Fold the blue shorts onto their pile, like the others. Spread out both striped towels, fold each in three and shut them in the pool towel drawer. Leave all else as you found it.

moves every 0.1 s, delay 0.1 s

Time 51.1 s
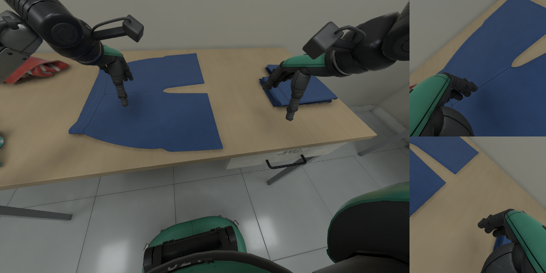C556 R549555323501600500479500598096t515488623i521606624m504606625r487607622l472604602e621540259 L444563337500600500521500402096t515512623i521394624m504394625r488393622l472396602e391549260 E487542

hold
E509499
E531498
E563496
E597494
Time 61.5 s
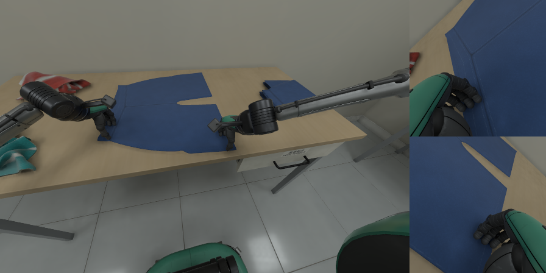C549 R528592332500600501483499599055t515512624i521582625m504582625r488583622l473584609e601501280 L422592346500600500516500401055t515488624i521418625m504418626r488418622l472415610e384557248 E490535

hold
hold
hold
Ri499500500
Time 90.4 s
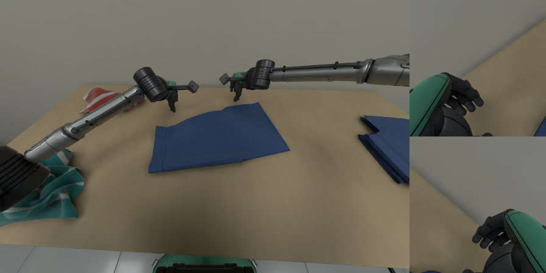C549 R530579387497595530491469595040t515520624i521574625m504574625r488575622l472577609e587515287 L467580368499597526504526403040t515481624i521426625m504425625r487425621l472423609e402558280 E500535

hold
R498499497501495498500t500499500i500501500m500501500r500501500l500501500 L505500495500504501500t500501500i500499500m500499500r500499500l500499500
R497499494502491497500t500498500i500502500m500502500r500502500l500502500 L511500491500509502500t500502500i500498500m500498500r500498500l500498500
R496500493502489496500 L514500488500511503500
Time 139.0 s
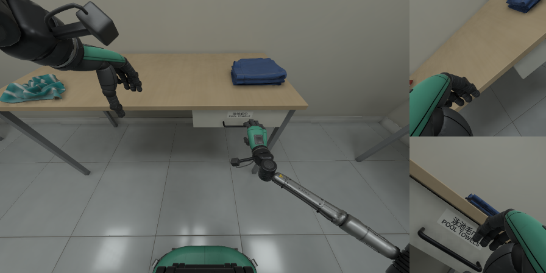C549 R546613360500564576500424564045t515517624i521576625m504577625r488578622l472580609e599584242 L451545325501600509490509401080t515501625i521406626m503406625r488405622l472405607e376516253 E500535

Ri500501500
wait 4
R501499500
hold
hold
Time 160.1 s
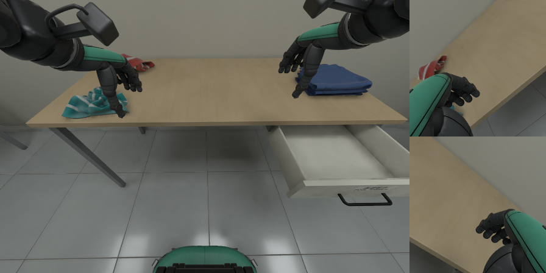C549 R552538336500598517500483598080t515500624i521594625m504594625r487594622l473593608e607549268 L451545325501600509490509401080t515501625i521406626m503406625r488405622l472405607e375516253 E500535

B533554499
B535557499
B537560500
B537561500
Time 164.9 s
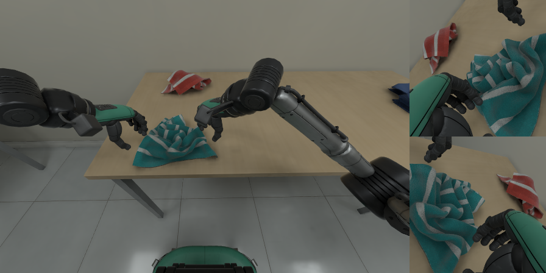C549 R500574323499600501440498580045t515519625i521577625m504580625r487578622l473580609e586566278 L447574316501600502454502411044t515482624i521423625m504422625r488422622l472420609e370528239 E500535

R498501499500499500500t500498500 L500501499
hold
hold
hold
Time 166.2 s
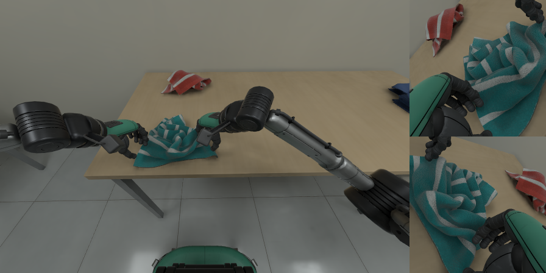C549 R501585322498600502439497580036t515522624i521573625m504574625r487575622l472576609e589570273 L446585315501600502470502405037t515478624i521426625m504426625r488427622l472424609e370530239 E500535

R501511499 L500511499
R500509500i500501500 L500509499500499500500
R500507500 L500508500
R500506500 L500506500
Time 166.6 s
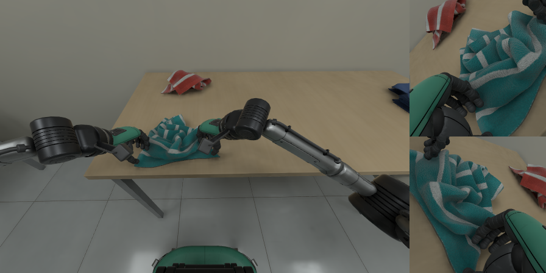C549 R501590322498600502440497580037t515521624i521573625m504573625r487574622l472575609e591572270 L446591315501600503475503403037t515479624i521427625m504427625r488427622l472424609e370531240 E500535

R500505500 L500504500
R500504499 L500503500
L500503500
hold
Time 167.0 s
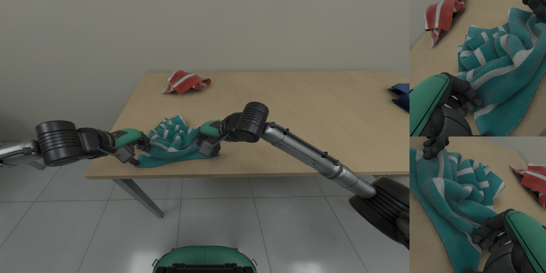C549 R501592322498600503440497580037t515521624i521573625m504573625r487574622l472575609e591572270 L446592315501600503475503403037t515479624i521427625m504427625r488427622l472424609e370531240 E500535

R500503500i500499500
hold
Rt500502500i500497500m500498500r500497500l500498500 Lt500498500i500502500m500502500r500502500l500502500
Rt501508499i500496500r500494500l500495500 Lt501495499m500501500r500505500l500506500
Rt501518496i500491498m500496499l500495500 Lt501484497i500507499m500504499
Rt502523494i500488497m500494499r500496500l500496500 Lt502475493i499513497m500506498r500504500
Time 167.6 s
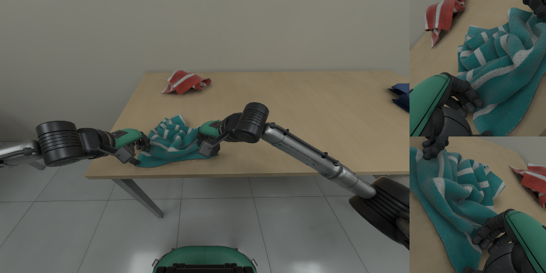C549 R501592322498600503440496580026t516529623i521570625m504571625r487569622l472571609e591572270 L446592315501600503475503403030t515473623i521429625m504429625r488431622l472429609e370531240 E500535

Rt502519494i500488497m500493499r500497500l500497500 Lt502474491i499515496m500508498l500502500
Rt501510497r500497500l500496500 Lt502482494i500512497m500507499r500504500l500504500
Ri500493499m500496500r500496500l500495500 Lt501491497m500506499r500504500l500505500
Rt500505499 Lt500494498r500504500
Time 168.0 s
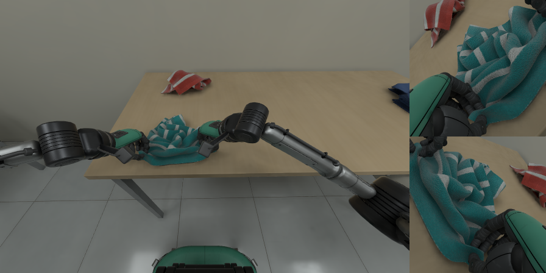C549 R501592322498600503440497580007t517542620i521562623m504565624r487565622l472566609e591572270 L446593315501600503475503403004t518456619i521438623m504435624r488435622l472433609e370531240 E500535

Rt500508497i499492498m500495499r500497500l500497500 Lt499494498i499509498m500505499r500504500l500504500
Rt501511496i499491498m500495499r500497500l500497500
Rt501514494i499489497m500494499 Lt499489496i499511497m500505499r500503500
Rt502520490i500486495m500493498r500498500l500498500 Lt500483492i500514495m501507498l500502500
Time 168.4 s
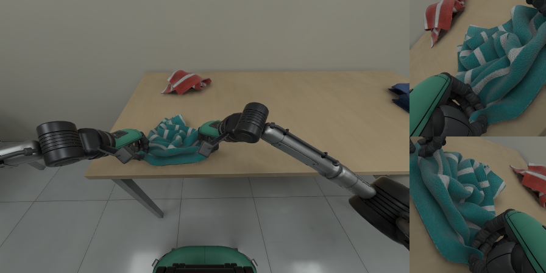C549 R501592322498600503440497580005t516542621i521561624m504562624r487561622l472563609e591572270 L446592315501600503475503403003t518456620i520438624m504438624r488439622l472437609e370531240 E500535

Rt503521490i500485495m501492498r500498500l500498500 Lt501482491i500515495m501507498r500502500
Rt503522489i499484494r500498500 Lt501481491i499517495m501508498l500502500
Rt503522489m500492498r500498500l500498500 Lt501481490i499517494r500502500
Rt503523488i499483494m500491497r500498500l500498500 Lt501479489i499518493m500508497r500502500l501502500
Li499519493m500508497r500502500l501502500
Rt503523488i500482494r500498500
Rt503524488i499482493m501491497l500499500 Lt501478489m501508497r500501500l500502500
Rm500490497 Lm501509497r500501500
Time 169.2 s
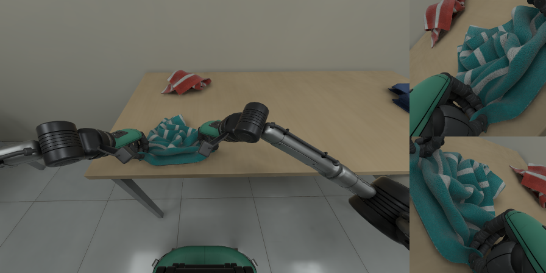C549 R501592322498600503440497580002t516543621i522560625m504561624r487556622l473559609e591572270 L446592315501600503475503403001t518455620i520439625m504440624r488443622l473442609e370531240 E500535

Ri498482493r500499500l500498500 Li500520493r500502500
Rt503525487i498481493 Lt501477488l500501500
Rm501490496r500499500 Li499521492m501510496l500501500
Rr500499500l500499500 L500501500t501476487r500501500
R501499500t504526486i500480492m501489496r500498500 L500497500l500501500
R501494501l500499500 L500492502
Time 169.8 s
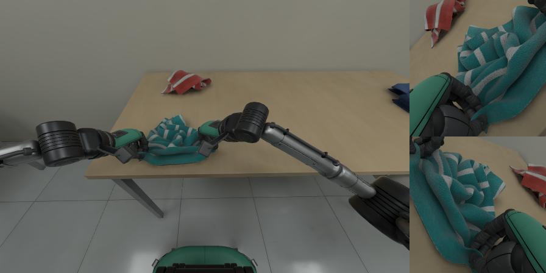C549 R501591322498600503439497580002t515543621i520560625m504560625r487555622l473557609e591572270 L446592315501600503475503403000t518455621i519439625m504441625r488445622l473443609e370531240 E500535

R501487501500501499500 L500486503
R501482502l500499500 L500481504
R500478502500501500500t503527486 L500478505
R501477503500502500500 L500477506501500501500
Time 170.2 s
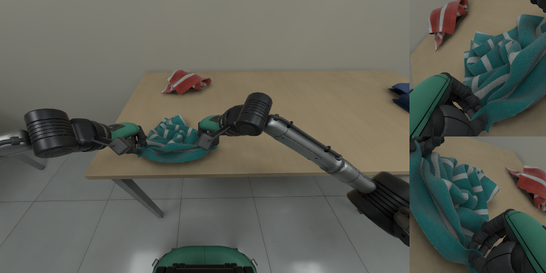C549 R501584323499600503440497580001t516543621i523559625m504560625r487554622l473556609e589570273 L446585316501600503475503403000t518455621i519439626m504442625r488446622l473444609e370530240 E500535

R501476504501502499500i497481492m501489495r500499500 L500476506e501491505
R501475504501502499500i497480492m501488495l500499500 L501476506
R501475504501502499500 L501475508
R502475505501502499500 L502476508501501500500
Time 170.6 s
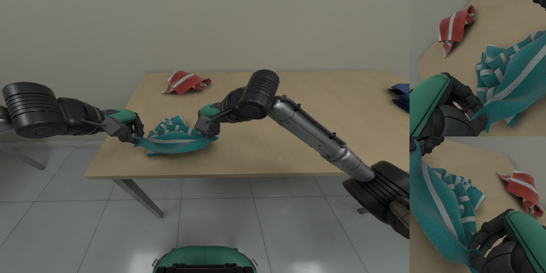C549 R502576324500600504443497582000t516544622i523559626m504560626r487553622l473555609e588567276 L446576319500600504475503403000t518455621i519439626m504442625r488446622l473444609e370527242 E500535

R503474507502502500500 L502473510502501501500
R503472509503502500500t504528486r500499500 L503472511503501501500
R504471511504503500500t504528485 L504471512504502500500r500501500
R505470511504503501500l500499500 L504470513504502500500
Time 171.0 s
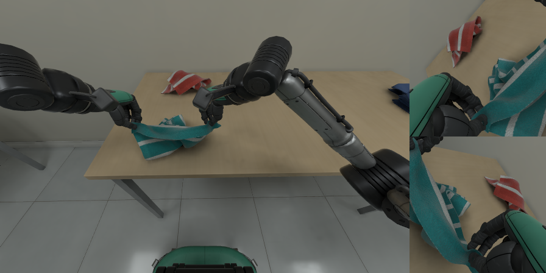C549 R503564328500600507445494583000t516544622i524558626m504560626r487552622l473554609e586562280 L447565323499600507473506404000t518455621i519439626m504441625r488446622l473444609e372524245 E500535

R505469512505504501500i496479491m500487494 L504469514505502501500
R505468513505504501500 L504468514505502501500
R506468513505503501500 L505468515505502500500i501522491e505488509
R506468513506503501500t504528485i494482492r500499500 L505467515506502500500e506488508
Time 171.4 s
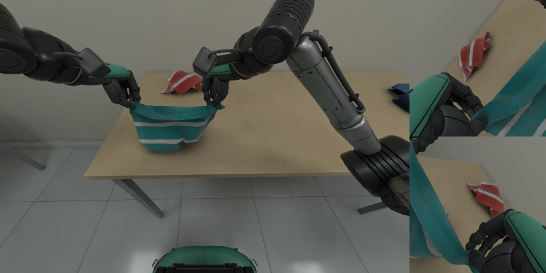C549 R505551333499599514450488586000t516544622i526556625m503560626r487552622l473554609e584557284 L449551330499599514470513405000t518455621i519439626m504441625r488447622l473444609e373521249 E500535

R506468513506503500500 L506467514506502500500t501476487l500501500e506489510
R506470513505503500500 L505470514506502500500m500510496e506491509
R506466513506502501500i494481492m502486494l500499500 L505467514506502500500
R506469511506502501500 L505469512506502500500t499476487
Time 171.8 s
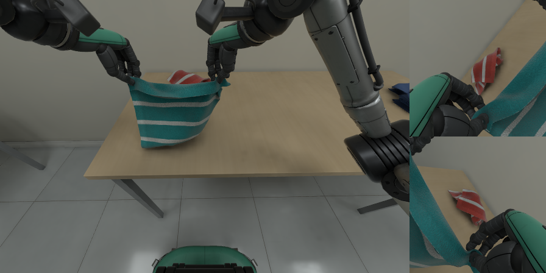C549 R508537339499598522454481586000t515545622i526557626m503560626r487551622l473554609e582550288 L451537336499598522467521408000t521455621i523439626m504443625r488447622l472445609e376516253 E500535

R507468510506501500500 L506468512506501500500
R507468510506501500500i495480491e501481504 L506468512506501500500
R507467511507501501500 L506467512507501501500t499476487
R507466511508501501500 L507466512507501501500
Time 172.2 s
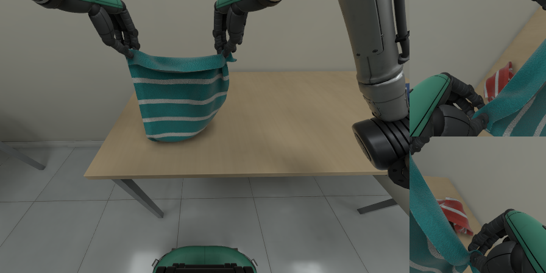C549 R511523344499595530455473585000t513545622i520558626m504560627r487551622l473553609e581542290 L453524342499595530465528411000t521455621i523439626m503444625r488447622l472445609e379512257 E500535

R508464511508501500500t507528485i501479491 L507463512508501500500
R508463511508501500500m501484493 L507463513508500500500t499476487r500501500e510486508
R508463511508501500500 L508463513508500500500e510485507
R509463511509501500500 L508463512508501500500l500501500e511486508
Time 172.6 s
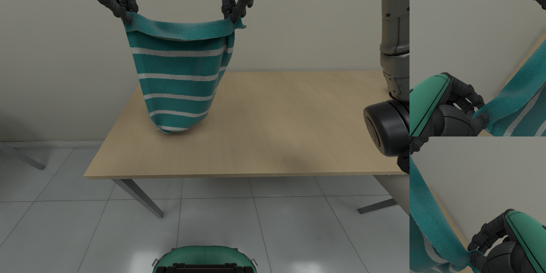C549 R514506350499591542456462582000t513545622i523557626m503561627r487551622l473553609e581533292 L457506349499591542464539415000t521454621i523438626m503443625r488447622l472445609e384505262 E500535

R510464511509501500500r500499500 L508464512509501500500i496523491e511488508
R509465510508501501500 L508465512509501500500e511488507
R508467510508501500500 L508467511508501500500
R507467510508501500500 L507467511508501500500m501508496
